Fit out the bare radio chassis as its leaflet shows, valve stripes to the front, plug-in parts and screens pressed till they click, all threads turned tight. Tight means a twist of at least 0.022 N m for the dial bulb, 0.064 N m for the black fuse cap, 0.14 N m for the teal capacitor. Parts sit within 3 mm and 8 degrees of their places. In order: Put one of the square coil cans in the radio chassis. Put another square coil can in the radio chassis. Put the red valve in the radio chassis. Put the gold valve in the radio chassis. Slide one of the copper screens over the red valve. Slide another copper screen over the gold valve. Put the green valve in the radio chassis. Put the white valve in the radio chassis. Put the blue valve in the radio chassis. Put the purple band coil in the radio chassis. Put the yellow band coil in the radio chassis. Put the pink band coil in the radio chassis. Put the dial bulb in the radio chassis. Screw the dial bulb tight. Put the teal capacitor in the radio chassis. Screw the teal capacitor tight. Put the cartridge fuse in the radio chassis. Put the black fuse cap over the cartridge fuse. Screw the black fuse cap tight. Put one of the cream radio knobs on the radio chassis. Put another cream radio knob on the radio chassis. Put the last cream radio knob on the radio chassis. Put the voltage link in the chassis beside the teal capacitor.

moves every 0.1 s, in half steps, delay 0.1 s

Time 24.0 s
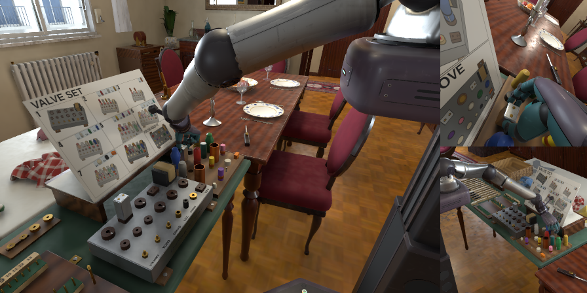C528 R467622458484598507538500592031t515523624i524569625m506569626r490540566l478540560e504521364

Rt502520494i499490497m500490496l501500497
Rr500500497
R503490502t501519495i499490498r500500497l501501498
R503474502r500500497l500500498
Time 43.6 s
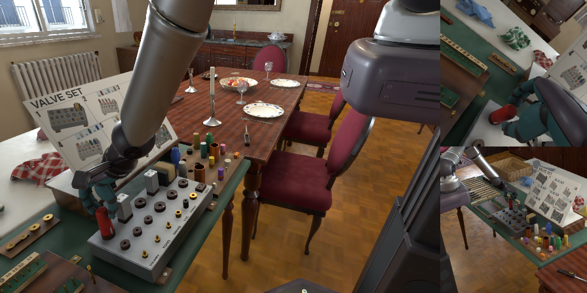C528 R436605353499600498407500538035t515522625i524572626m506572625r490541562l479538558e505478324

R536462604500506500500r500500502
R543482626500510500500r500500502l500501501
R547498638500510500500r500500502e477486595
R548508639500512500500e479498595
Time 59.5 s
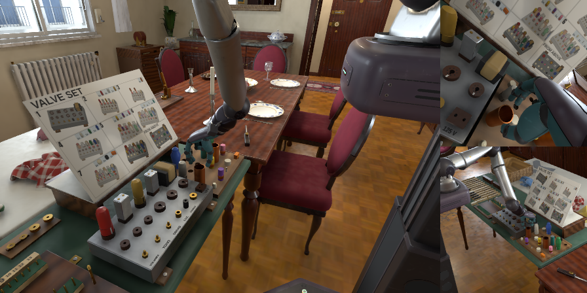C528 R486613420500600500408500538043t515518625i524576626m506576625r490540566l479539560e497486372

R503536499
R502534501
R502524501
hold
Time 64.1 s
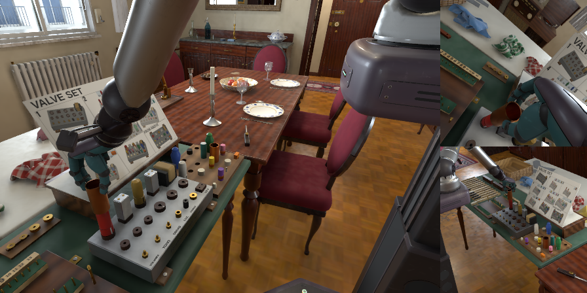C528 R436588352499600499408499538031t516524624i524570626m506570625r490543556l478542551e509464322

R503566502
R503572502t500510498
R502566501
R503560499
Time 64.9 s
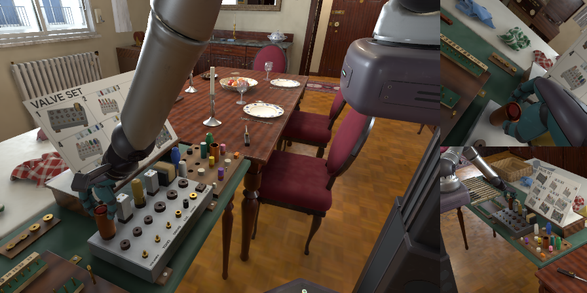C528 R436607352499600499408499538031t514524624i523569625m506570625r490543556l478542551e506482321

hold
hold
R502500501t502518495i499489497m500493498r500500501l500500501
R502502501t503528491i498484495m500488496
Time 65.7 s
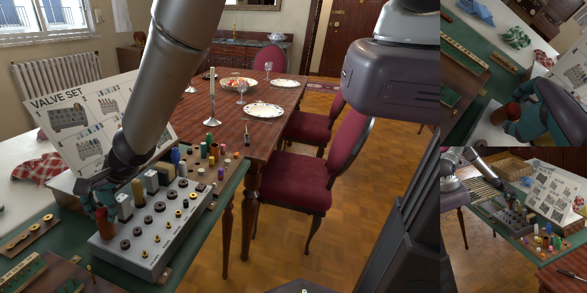C528 R436609352499600499408499538029t515525624i524569625m506569625r490543556l478542552e506484321

R504522501t504533488i497481494m499485495
R506526502t505537485i497479493m499483494
R506526502t506540482i497477492m499482493
R508522503t505541482i497478493m500482493
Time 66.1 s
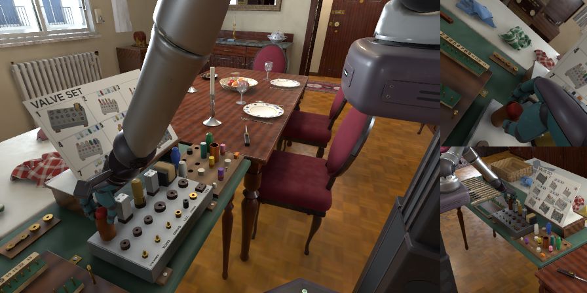C528 R435610352498600499408498538029t515525624i524568625m506569624r490543556l478542551e506485320

R506510502
R506500502
R506494502
R505492503
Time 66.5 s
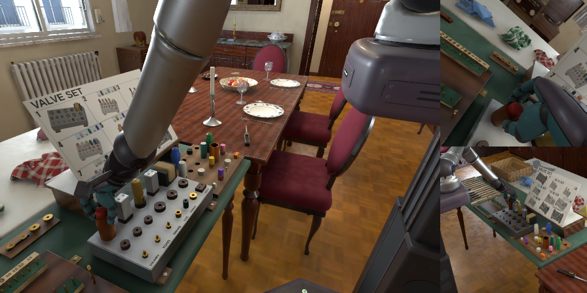C528 R436610352498600499408498538028t515525624i524568625m506569624r490543556l478542551e506485320

R503492502500500500500
hold
hold
Rt503532488i497483495m499486495
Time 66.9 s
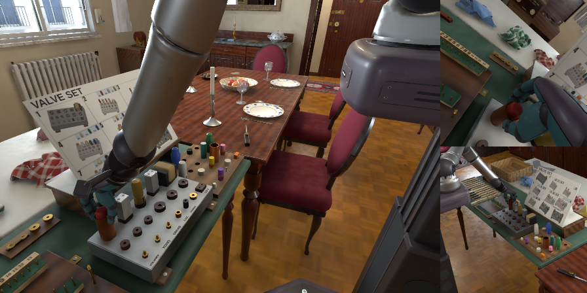C528 R436609352498600499408499538029t515525624i524568625m506569624r490543556l478542551e506485320

Rt501511498i499494499m500495499
Rt500499500i500501500m500501500
Rt500497500i500503500m500503500
Rt500496500i500505500m500505500
Rt500492500i500508500m500508500r500498504l500498504
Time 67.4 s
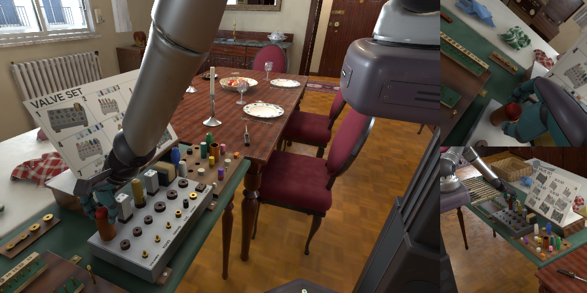C528 R436609352498600499408499538035t515522624i524571626m506571625r490543556l478542551e506484320

Rt500495500i499504500m500504500r500499504l500499503
Rt500498500m500501500r500498507l500498505
R504496501t500501500l500499503
R505478503r500500503
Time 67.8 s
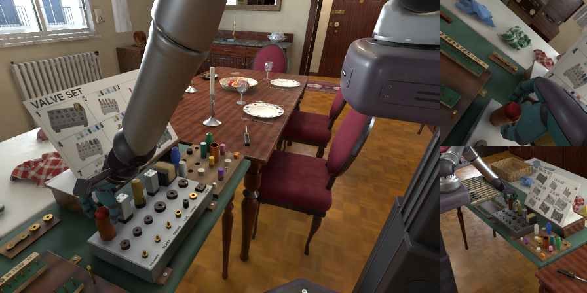C528 R436609352498600499408499538045t515516624i524576626m506576625r490541562l478540555e506484320

R507454507t500501500r500500502l501500502
R518432527500498500500r500500502e499432516
R533424551500494500500l500500502e494416537
R550438580500488500500r500500501l500500502e485422565
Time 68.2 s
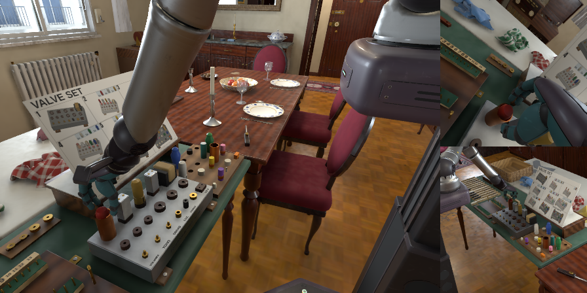C528 R437601355498600499408499538044t515517624i523576626m506576625r490540565l479539558e506478321

R563462600500482500500e477438591
R568488614498478499500r500500501e473462605
R570504618498476499500e472484609
R571514616498476499500e475500609
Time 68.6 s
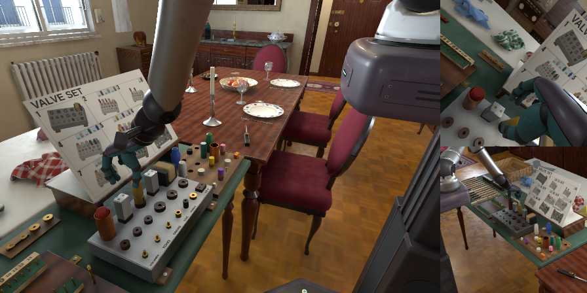C528 R446595371498600499404499529044t515517624i523576626m506576625r490540566l479539559e503467333

R573518617500476500500
R573518617500476500500
R574518620500478500500
R572518619500478500500e492526608
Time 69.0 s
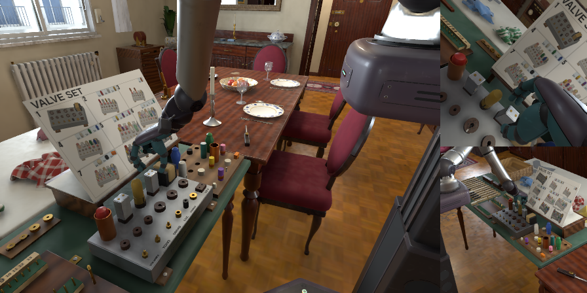C528 R457598390499600499401499515044t515517624i523576626m506576625r490540566l479539560e499468351

R575518618501476498500e497534604
R573518617501476498500e502536600
R572518619500476500500e507542604
R572518619500476500500e513544603
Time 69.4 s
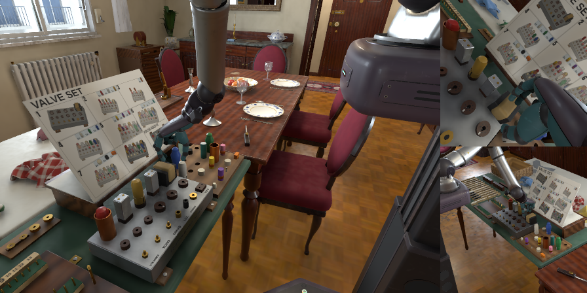C528 R469602410500600500400500502044t515517624i523576626m506576625r490540566l479539560e498473368

R572518619500476500500e519548604
R573518617500478500500e524550601
R573520617500478500500e529552597
R571520616500478500500e534556596
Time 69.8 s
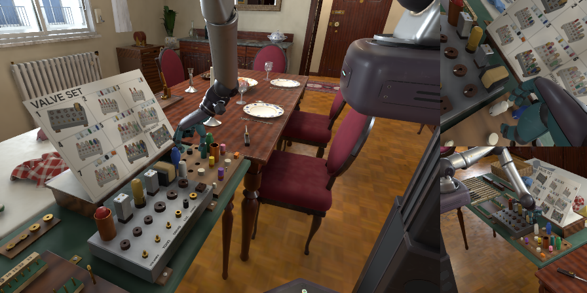C528 R480605429500600500401500488044t515517624i523576626m506576625r490540566l479539560e501480385

R570520618500476500500e541560593
R568520614500476500500
R565524607500478500500
R555528586
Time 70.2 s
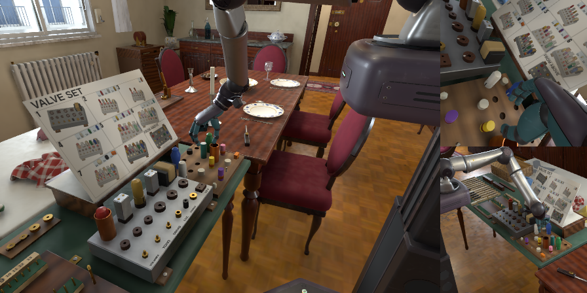C528 R491608448500600500403500475044t515517624i523576626m506576625r490540566l479539560e507489401

R541532561
R524524533
hold
hold
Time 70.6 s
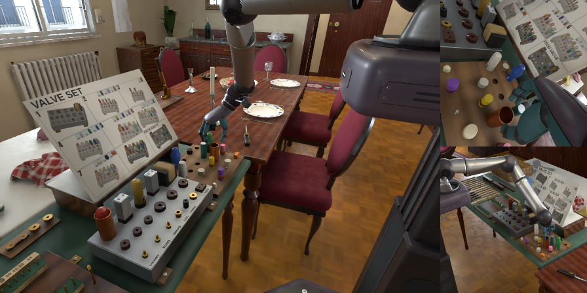C528 R497613459500600499404500471044t515517624i523576626m506576625r490540566l479539560e513498411

hold
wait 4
R499498497
hold
hold
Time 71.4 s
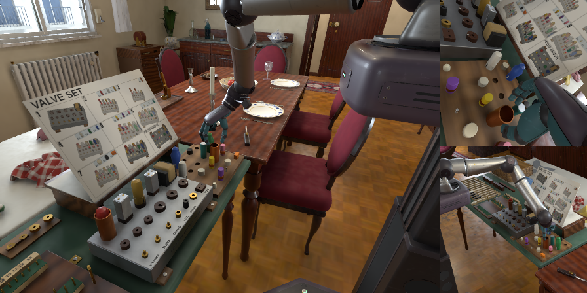C528 R497613459500600500404500471044t515517624i523576626m506576625r490540566l479539560e514498411

R501512498
R503526499500498500500
R503536499
R503534499
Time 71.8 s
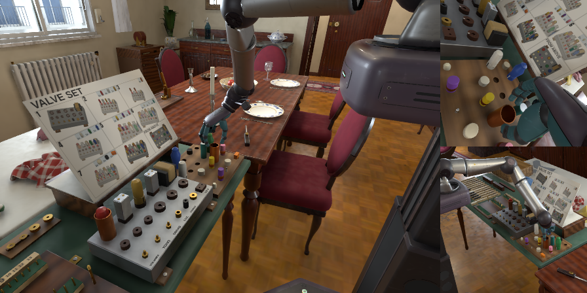C528 R497616459500600500405500470044t515517624i523576626m506576625r490540566l479539560e514499411

R501524498
hold
hold
hold
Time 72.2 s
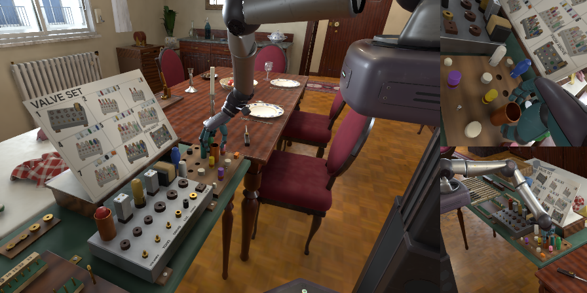C528 R497620459500600499405500470044t515517624i523576626m506576625r490540566l479539560e516503412

hold
Rt500505500i500494500m500496500
hold
Rt500505500i500494500m500496500
Rt500501500i500499500m500500501
Rt500506499i500497499m500498500r500500499l500500499
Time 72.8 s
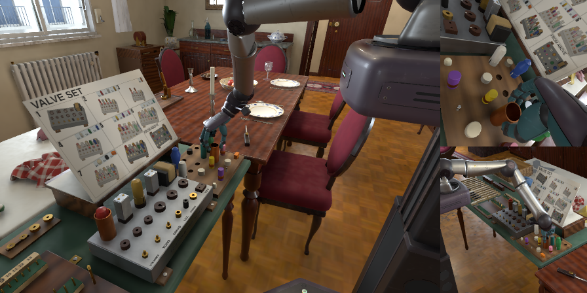C528 R497620459500600500405500470035t515522625i524570626m506572625r490540566l479539560e516503412

Rt500511498i499494499m500495499r500500497l500500497
R503488499t500507499i500496499m500497499l501500497
R501470498t501506499i500495499r500500497
R497444491t501508498m500497499r500500497l501501498
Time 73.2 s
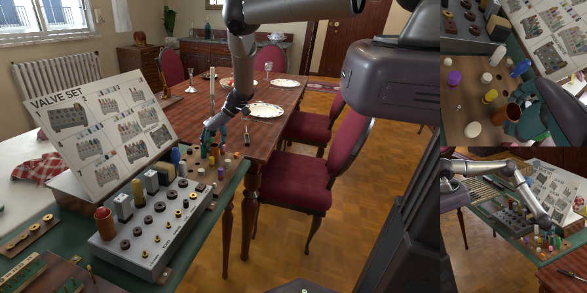C528 R497620459500600500405500470032t515524624i524570626m506571625r490540564l479539557e516503412

R489418478t501510498i499494499l500500498
R475404459r500500497l500500498
R460404437t501511498i499492499m500494499l500500498
R447418414t501513497i499491498m500494498r500500497l500501498e451418416
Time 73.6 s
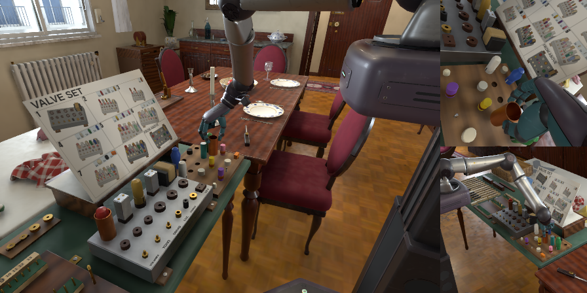C528 R496608456500600500405500470031t515524624i524570626m506571625r491540561l479540555e511493408

R437434397t502514497m500494498l500501498
R433450389t502513497i499492498r499501498l500501498
R429460387t502511498i499494499m500496499
R430466385t501509498m500497499l500501499
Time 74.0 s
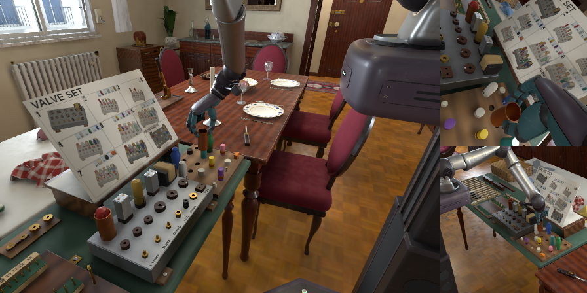C528 R486596441500600500405500470030t515524624i524569626m506570625r490540558l479541552e504480394

R428468386t500506499i499496499m500499500r500502499
R429468384t500505499r500501500l500500501e482454401
R429468384r500501501
R429468384t501505499r500500502l501499502
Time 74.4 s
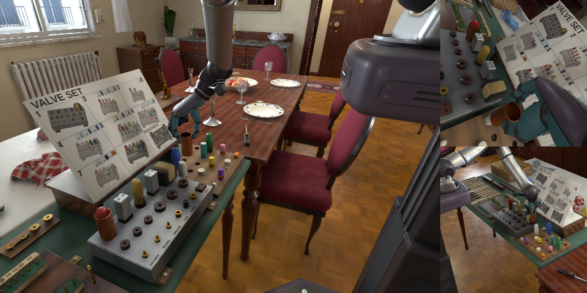C528 R474591422500600500405500470031t515523624i524569626m506570625r490542557l478542551e500471379

R428468386t501506499
R428470386t501507499m500498499
R429470387t501508499i499495499m500497499r500500499e506466412
R431472388l500501499
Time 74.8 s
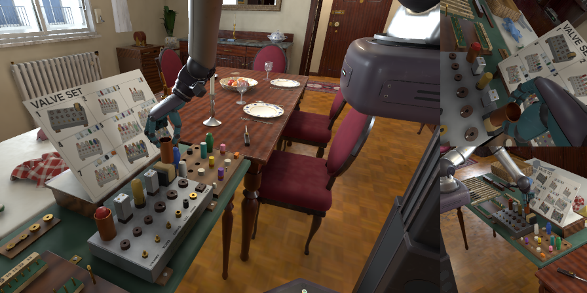C528 R462586403500600500405500470032t515523624i524569626m506570625r490542559l479541553e500464364

R433478392
R442490408
R458508433
R478514461t501506499i500496499m500499500
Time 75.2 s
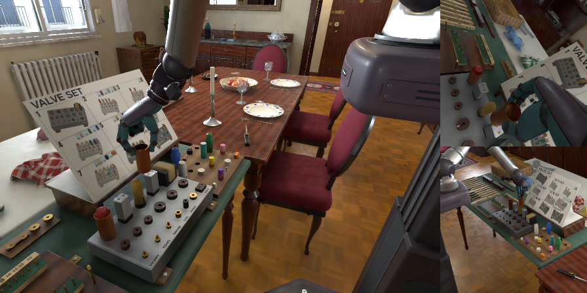C528 R450583385500600500405500470031t516523625i524569626m506570625r490542558l478542552e501460352

R491512482l500499501
Rt501505499r500500501
hold
Rr500500501l501500501
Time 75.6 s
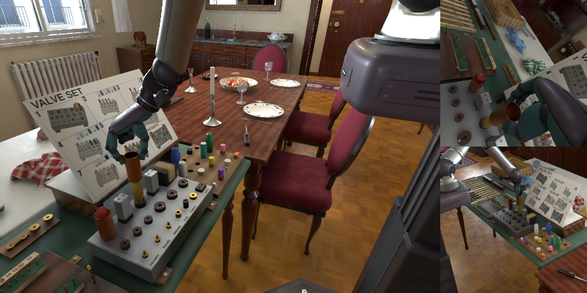C528 R447585380500600500405500470032t516523625i524569625m506570625r490542558l478541553e501461349

R503498502t500506499
Rt500507499i499495499m500498499
Rt501508498r500500499l500500499
R505498503
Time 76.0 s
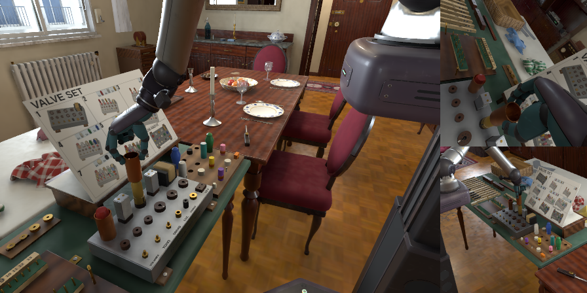C528 R447585380500600500405500470032t515523624i524569625m506570625r490542559l479541554e501462349

R504498505m500497499
Rt501510498i499493499m500496499r500501498l500501499
Rt501512498m500495499
Rt501513498i499492498l500501499
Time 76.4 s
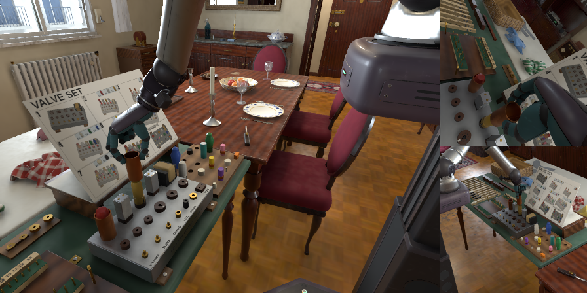C528 R447585380500600500405500470031t516524624i524569626m506570625r490542557l478541552e501462350

Rt501511498i499493498m500496499
Rt501508498i499494498m500497499l500500499
Rt500505499i499496499m500499500
R504502501r500500501l501499501
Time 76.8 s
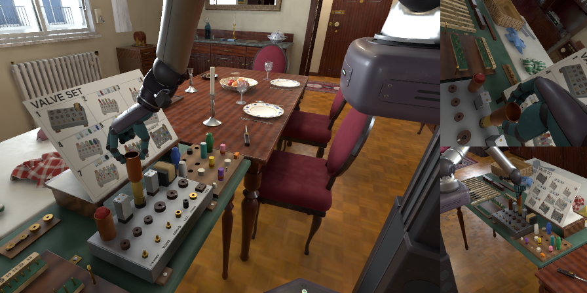C528 R447585380500600500405500470031t516523624i524569625m506570625r490543556l478542551e501462350

R504508501497500501500t501508498
R504518501i499495499m500498499
R503526499
R502540501t501510499i499493499m500496499r499500499l500501499e489540505
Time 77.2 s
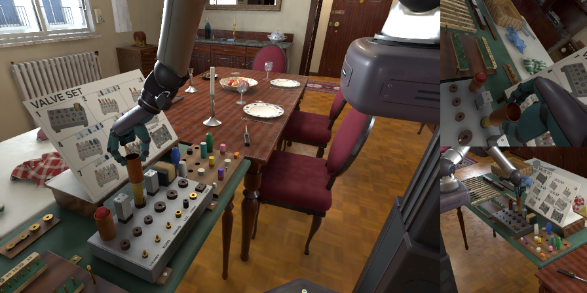C528 R448587380500600499405499470031t516523624i523569625m506570625r490543558l479541552e500463350

R503554499t501512498e488552504
R504566501m500496499e487562505
R503570499t501510498e487566508
R503568502t500507499i500495499m500498499e489566509
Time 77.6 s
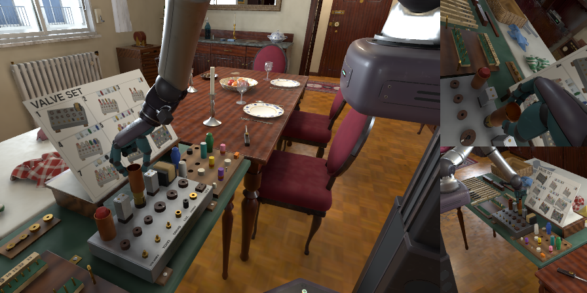C528 R447596380500600498405500470031t516524624i523569626m506570625r490543557l478542551e499470351

R502560501t500505499i500496499
R503546502t500504499m500499500r500500501l501499501
R503530499r500499502l501499502
R502516501r500499503l501499502
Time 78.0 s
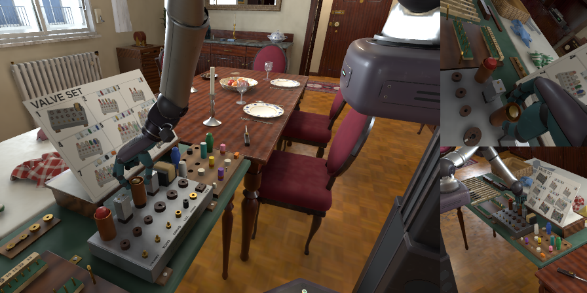C528 R447606380500600498405499470032t515523624i524569626m506570625r490542557l479541552e497479352

Rt501506499
Rt501507499i499496499m500498499
Rr500500499
Ri499495499l500500499
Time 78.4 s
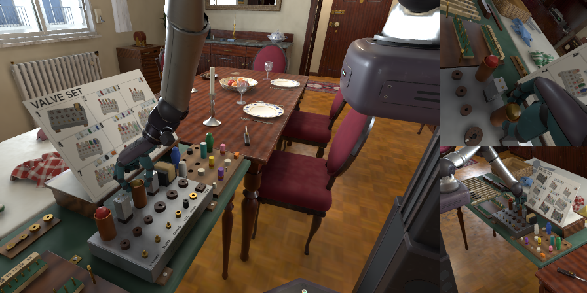C528 R447607380500600498405499470032t515523624i524569626m506570625r490542560l479540554e497481353

Rt501508499r500501498
Rm500497500l500501499
Rr500501498l500501499
R503498499
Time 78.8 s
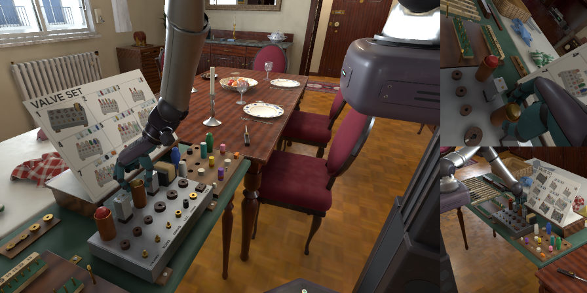C528 R447607380500600498405499470031t515523625i524569626m506570625r490542558l478541552e497481353

Rt501506499i499496499m500499499r500499500
Rt501504499r500499501l501499501
R503498499r500499502l501499502
Ri500496499r500500502
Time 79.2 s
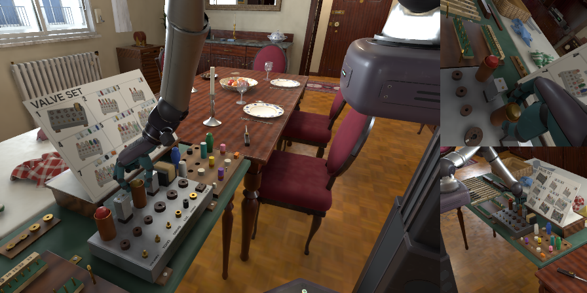C528 R447607380500600498405499470032t516523624i523569626m506570625r490542558l479541553e497481353

Rt501508499i500495499m500498500
Rt501511498i500494499m500497499r500501499l500501499
Rt502518496i499490498m500493498
R502500501t503527492i498485496m500488496
R502504501t503530490i497483495m499487495r500500499l500500499
